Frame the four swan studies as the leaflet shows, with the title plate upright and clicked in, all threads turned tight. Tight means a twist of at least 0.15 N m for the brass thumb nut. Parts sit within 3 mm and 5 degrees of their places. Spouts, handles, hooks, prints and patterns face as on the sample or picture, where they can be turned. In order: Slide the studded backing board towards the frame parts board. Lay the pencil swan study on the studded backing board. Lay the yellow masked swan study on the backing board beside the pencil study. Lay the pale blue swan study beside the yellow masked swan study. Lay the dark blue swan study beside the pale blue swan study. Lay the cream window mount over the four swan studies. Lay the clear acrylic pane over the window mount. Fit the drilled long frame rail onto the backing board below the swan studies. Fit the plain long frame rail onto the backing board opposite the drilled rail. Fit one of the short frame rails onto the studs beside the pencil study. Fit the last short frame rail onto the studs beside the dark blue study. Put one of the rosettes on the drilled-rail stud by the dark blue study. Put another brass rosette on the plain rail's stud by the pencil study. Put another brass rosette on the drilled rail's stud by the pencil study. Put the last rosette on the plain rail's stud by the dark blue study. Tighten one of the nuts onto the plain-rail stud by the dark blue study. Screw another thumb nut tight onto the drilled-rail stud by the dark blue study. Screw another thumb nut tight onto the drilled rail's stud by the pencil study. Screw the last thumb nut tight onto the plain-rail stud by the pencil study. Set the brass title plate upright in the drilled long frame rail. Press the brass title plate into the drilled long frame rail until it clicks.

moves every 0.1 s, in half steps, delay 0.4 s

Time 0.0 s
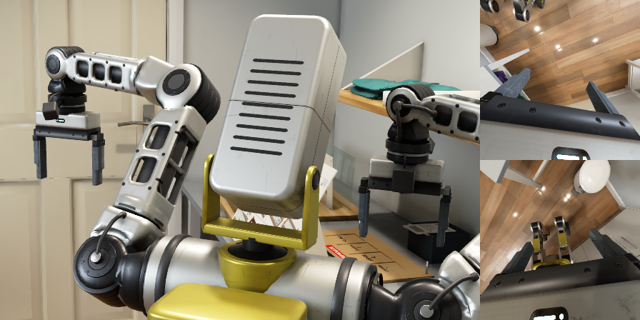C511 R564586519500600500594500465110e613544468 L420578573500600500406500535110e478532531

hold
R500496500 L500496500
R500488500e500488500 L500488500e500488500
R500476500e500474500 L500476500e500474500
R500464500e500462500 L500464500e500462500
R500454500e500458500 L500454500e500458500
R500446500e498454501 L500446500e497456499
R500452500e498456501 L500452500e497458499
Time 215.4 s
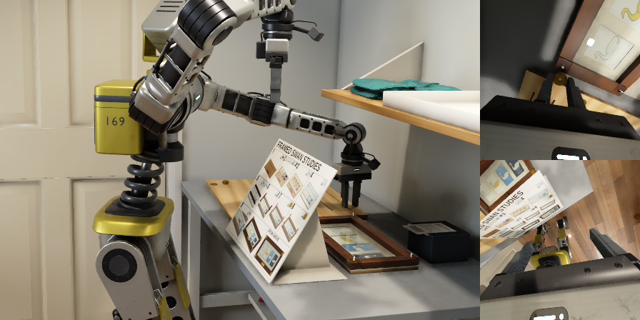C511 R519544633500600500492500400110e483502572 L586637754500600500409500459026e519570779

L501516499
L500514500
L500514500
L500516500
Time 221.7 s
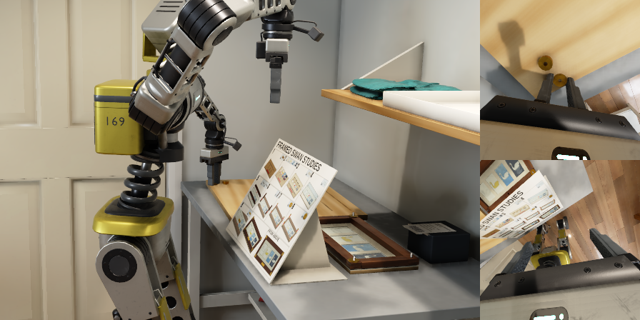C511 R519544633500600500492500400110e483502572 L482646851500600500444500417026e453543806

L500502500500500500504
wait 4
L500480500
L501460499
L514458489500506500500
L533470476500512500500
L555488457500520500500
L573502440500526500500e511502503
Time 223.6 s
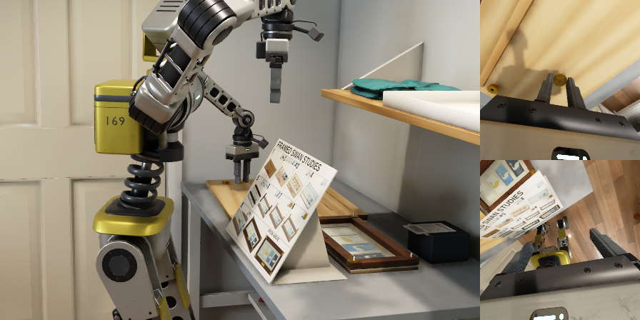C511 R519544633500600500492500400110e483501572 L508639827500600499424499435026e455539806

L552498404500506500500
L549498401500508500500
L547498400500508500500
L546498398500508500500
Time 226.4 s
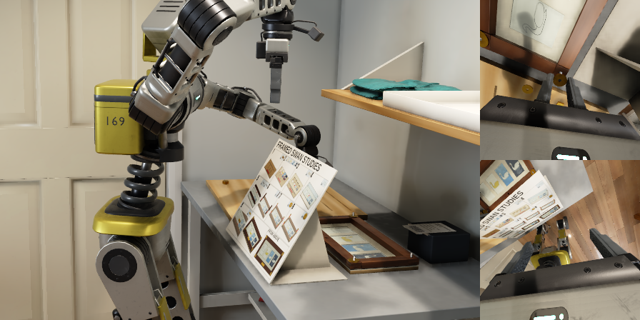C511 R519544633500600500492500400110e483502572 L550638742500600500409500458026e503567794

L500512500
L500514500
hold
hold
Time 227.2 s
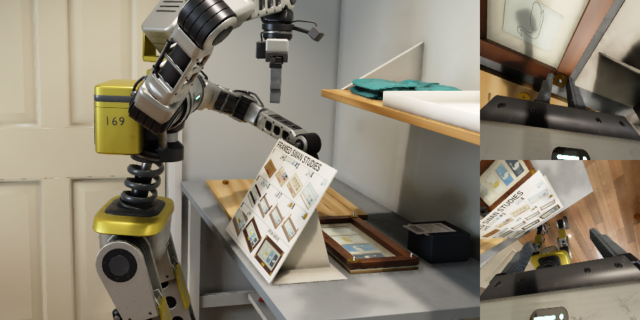C511 R519544633500600500492500400110e483502572 L550643741500600500409500458026e504569792

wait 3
L500490503
L500468506
L507458527500500500504
L515464564500498500500
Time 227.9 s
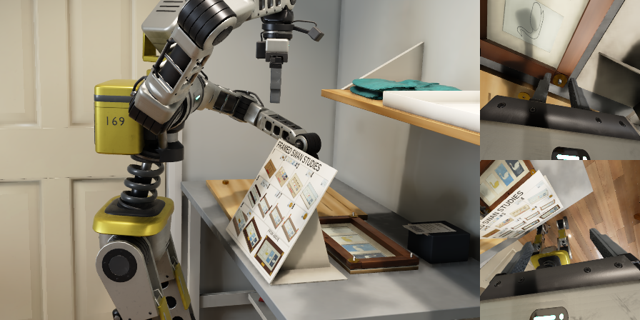C511 R519544633500600500492500400110e483502572 L550643741500600500409500458035e504569792

L523482586
L532500589500498500500
L531508574
L522506554
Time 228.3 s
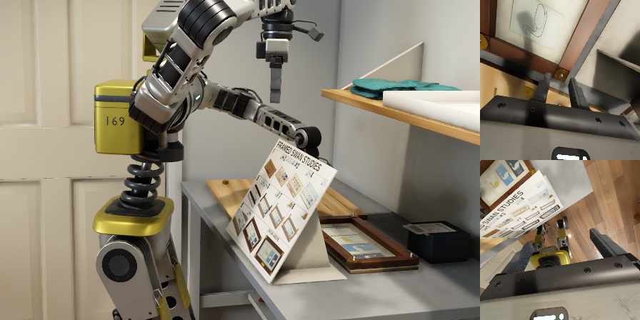C511 R519544633500600500492500400110e483502572 L551638743500600500409500458036e502566794

L514502531
hold
hold
hold
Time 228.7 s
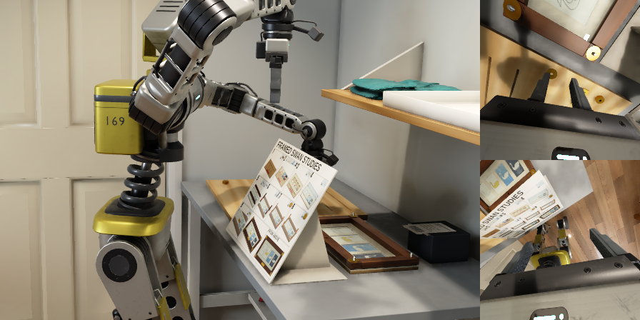C511 R519544633500600500492500400110e483502572 L557636761500600500410500457039e497563798

hold
hold
L501514496
L503528492500498500500
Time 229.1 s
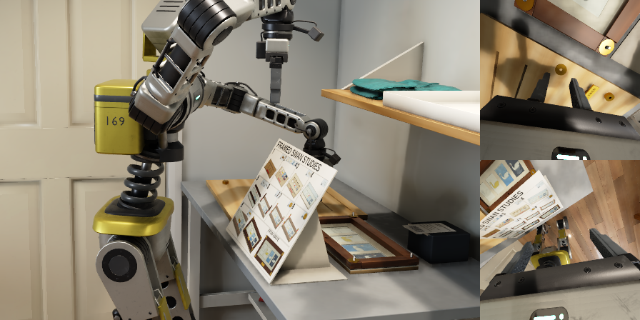C511 R519544633500600500492500400110e483502572 L559636765500600500410500457039e497563798

L501538493
L501538496
L500530497
L501518499
L501508501
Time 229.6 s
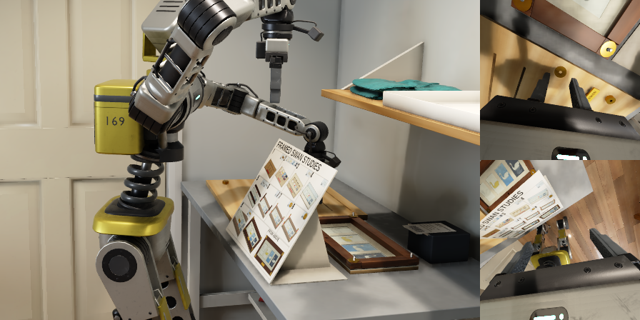C511 R519544633500600500492500400110e483502572 L559639764500600500410500456039e498564797

hold
L499502501
L499502501500500500481
hold
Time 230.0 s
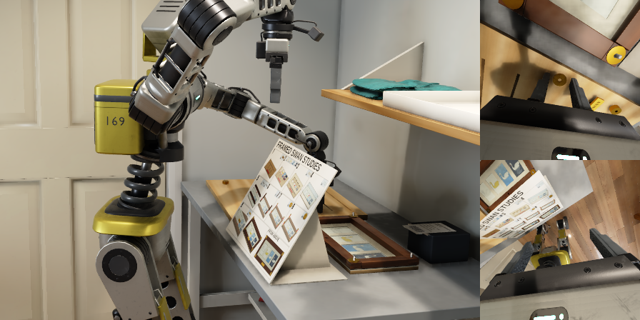C511 R519544633500600500492500400110e483502572 L559646763500600500410500456039e499567796

hold
L500502500
hold
L500502500501500499495
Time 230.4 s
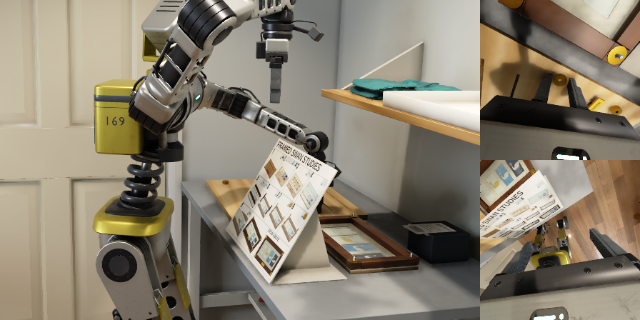C511 R519544633500600500492500400110e483502572 L559646763500600500410500456024e499567796

hold
L500502500500500500500
hold
L500498500
L500482500
L501464499
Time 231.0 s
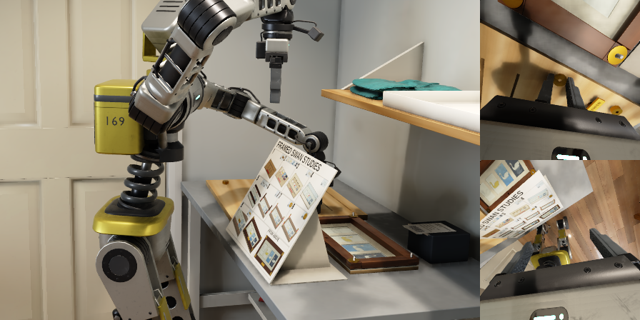C511 R519544633500600500492500400110e483502572 L559646763500600500410500456024e499567796

L510456490503496500500
L523460478504492501500
L540474458508486503500
L554488444514480503500e571512447
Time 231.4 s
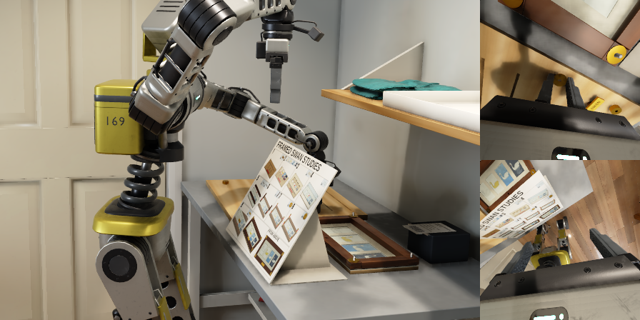C511 R519544633500600500492500400110e483502572 L559644763500600500410500456024e499566796

L561494434517478503500e583512430
L563492430517476503500
L563492427516476504500
L563492430514476506500
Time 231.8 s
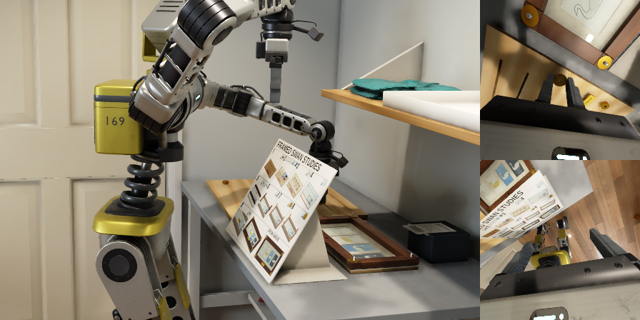C511 R519544633500600500492500400110e483502572 L564636759499600504413501451024e504566793

L557494435511478506500
L550496442510480504500
L538498459506484503500
L526500475501490501500
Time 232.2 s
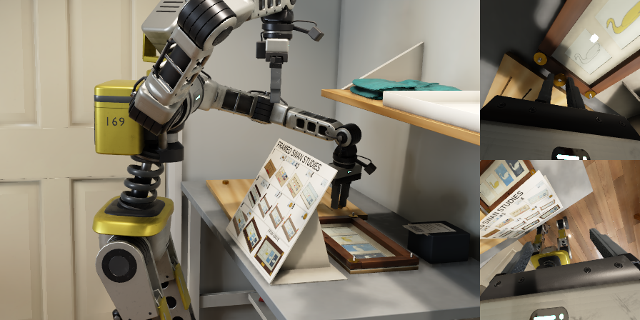C511 R519544633500600500492500400110e483502572 L577635744494599515423505436024e522568775

L514500489499494501500
hold
hold
hold
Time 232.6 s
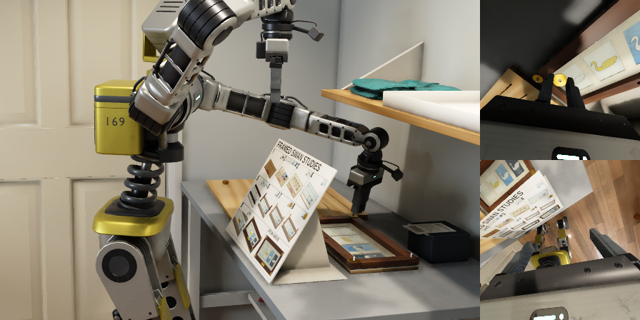C511 R519544633500600500492500400110e483502572 L588634731487597521433507426024e533568754

B500500496
B500500485
B500500470
L501500496 B500500456
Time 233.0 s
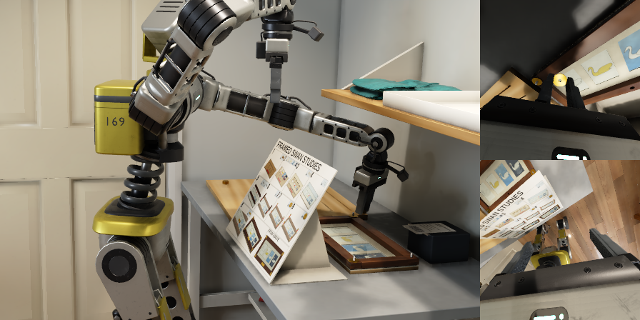C511 R519544633500600500492500400110e483502572 L590634730486597520435506424024e534568750

B500500444
R498500499 B500500435
B500500430
R498500499 B500500429
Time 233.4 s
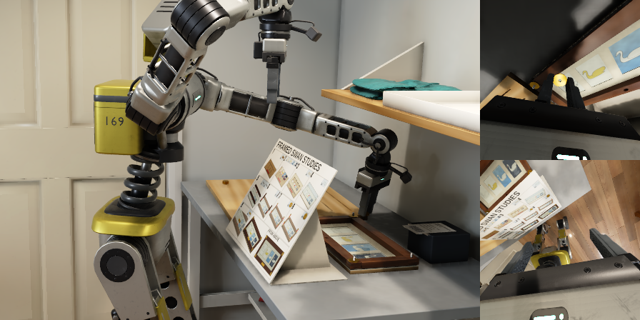C511 R517544630500600500488500401110e479502570 L592634724487597520432506427024e537568747

B500500432
L500500500 B500500439
B500500450
B500500462
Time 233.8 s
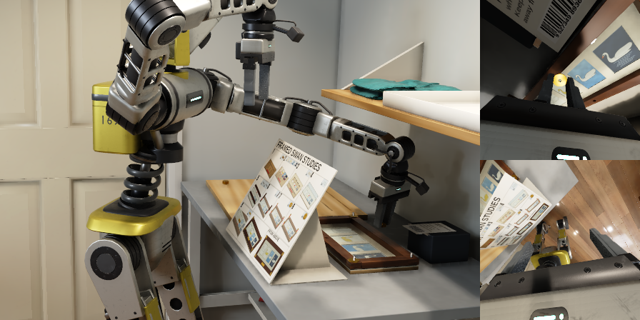C511 R507544618500600500469500405110e458502566 L598634695491597523419506441024e548568728

L501500503 B500500477
R502500501
L501500504498500499500
hold
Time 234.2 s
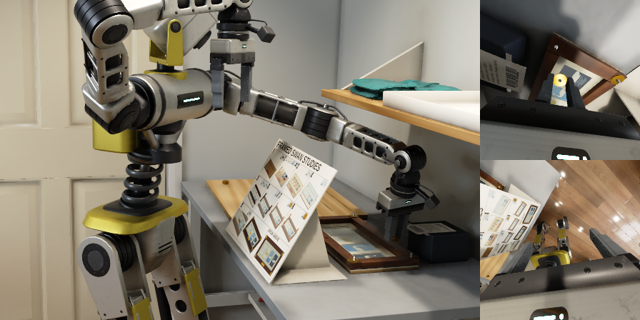C511 R495544607500600500452500412110e437502566 L598634667495597524410506457024e555568708

hold
R500500500
hold
hold
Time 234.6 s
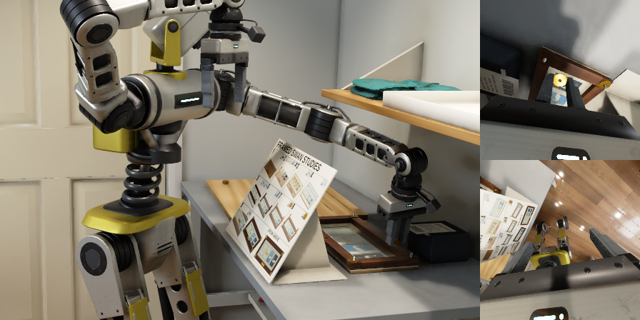C511 R492544606500600500449500414110e432502567 L598634661497597524408506461024e557568705

hold
L506502500496498501500
L516504503489496501500
L522508510484496499500
L526510515478498497500
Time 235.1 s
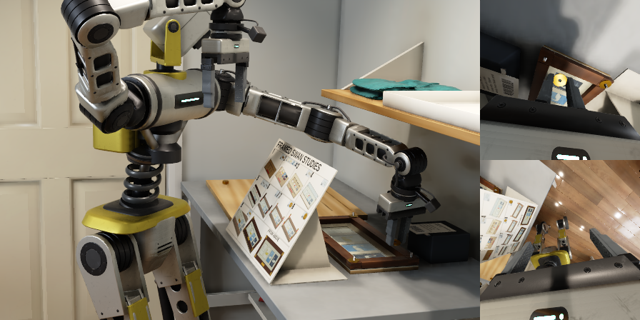C511 R492544606500600500449500414110e433502567 L598634661497597524408506461024e557568705

L526510517477500494500
L522508516479500495500
L514506513484500497500
L509504510491500497500
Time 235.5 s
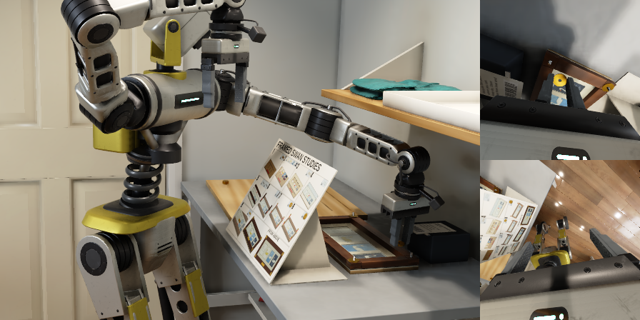C511 R492544606500600500449500414110e433502567 L601635663497599515409503458024e557569708

hold
L502500501
hold
hold
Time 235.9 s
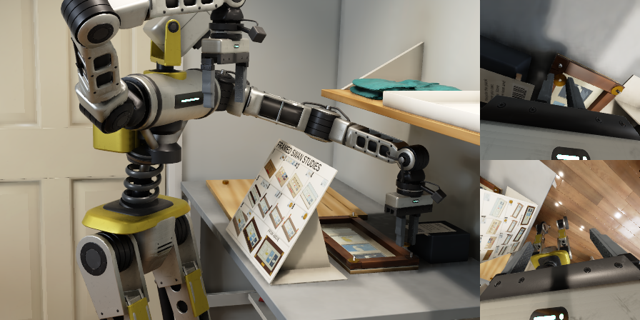C511 R492544606500600500449500414110e433502567 L605637666500600501409500458024e558570718

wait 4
L506502487
L513504475
L513508475
L508512484500500500500
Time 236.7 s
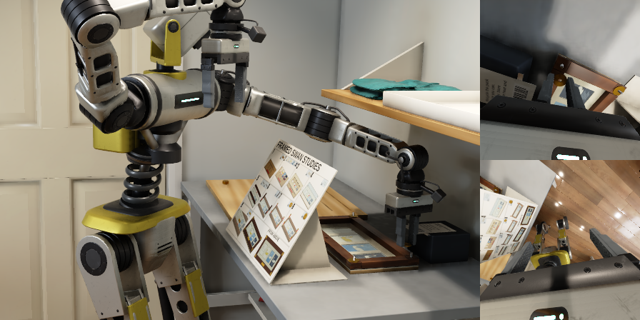C511 R492544606500600500449500414110e433502567 L606637666501600500409500458024e558570719

L505514493
L501512498
L500512500
L500512500
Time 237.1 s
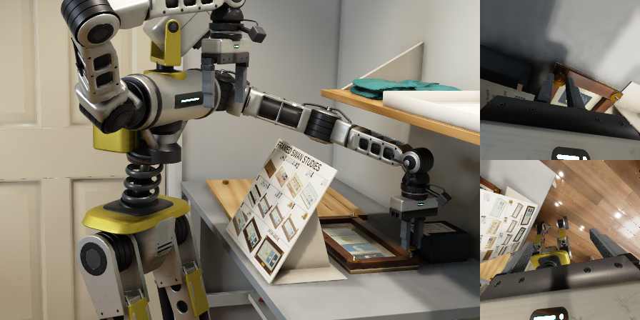C511 R492544606500600500449500414110e433502567 L608638662500600500409500458024e557570713

L499514502
L500514500
L500508500
hold
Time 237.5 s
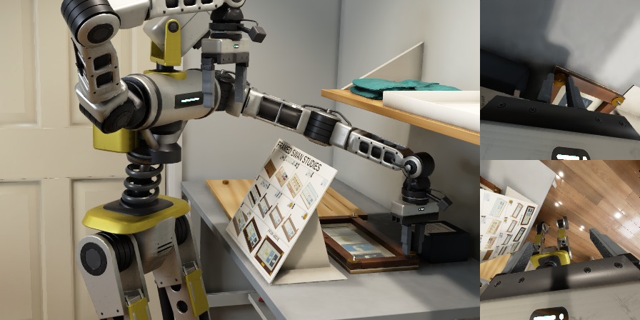C511 R492544606500600500449500414110e433502567 L608641661500600500409500458024e557571710

hold
hold
L500500500500500500511
hold
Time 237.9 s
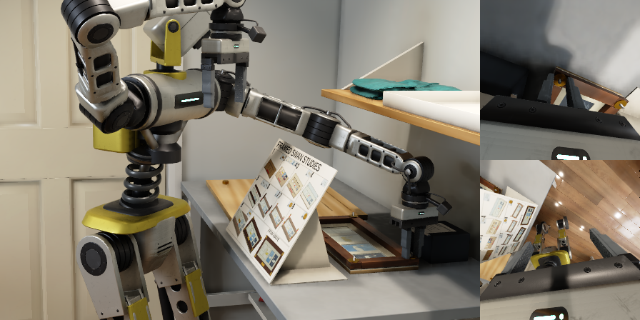C511 R492544606500600500449500414110e433502567 L608643661500600500409500458024e556572709

hold
hold
L497492501
L496474505499500502500
L485470520497496503500
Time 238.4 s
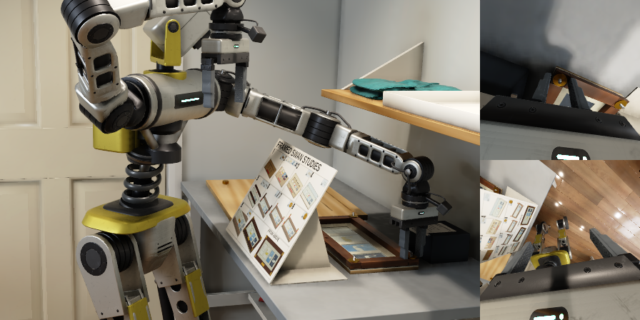C511 R492544606500600500449500414110e433502567 L608643662500600500409500458035e556572709

L469484540494492504500
L452500560491488507500
L441502573490486509500
L436502580490486509500
L438502582492486510500
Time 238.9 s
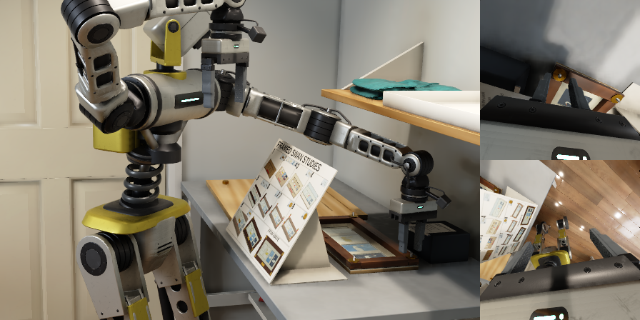C511 R492544606500600500449500414110e433502567 L607639663499600499410499457035e557571714

L438502582492488510500
L440498583493488508500
L439496585495490507500
L441494585495492507500
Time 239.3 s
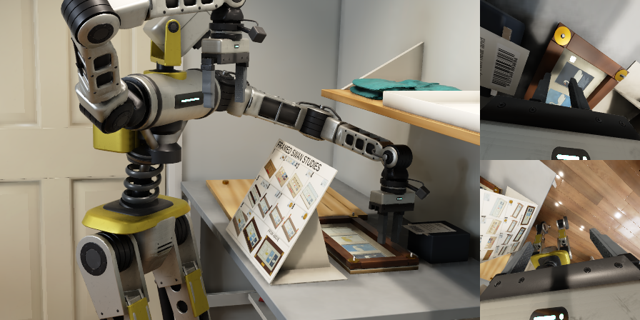C511 R492544606500600500449500414110e433502567 L595639678495600492414491449035e555572739

L443492584498494506500
L443490584498496506500
L443490586501498504500
L445486587
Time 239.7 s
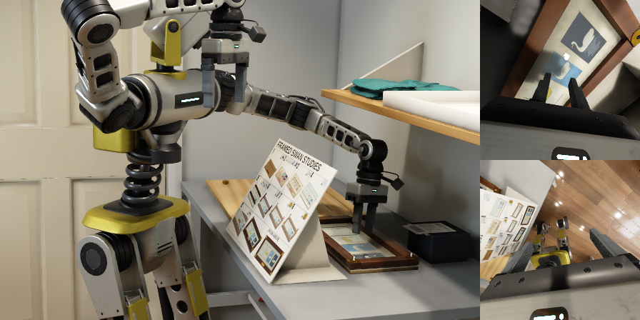C511 R492544606500600500449500414110e433502567 L582638696490599487420484442035e546568760

L445484587504502499500
L445482587507506498500
L443482586507508498500
L441482585510508495500
